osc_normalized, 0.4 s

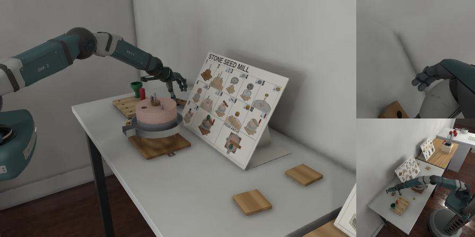R 707 496 45, 29 6 -95, 66 71 25, 71, tips 15 3 124, 24 90 125, 6 90 125. Base. Camera 365 -887 579, 21 88 -42, 97 -25 -5

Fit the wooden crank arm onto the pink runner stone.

[0.102, -0.299, 0.201, -0.041, 0.262, -0.191, -0.07, 0.000, 0.031, 0.001, 0.000, -0.043, 0.000, 0.000, -0.042, 0.001, 0.000, 0.000, 0.000]
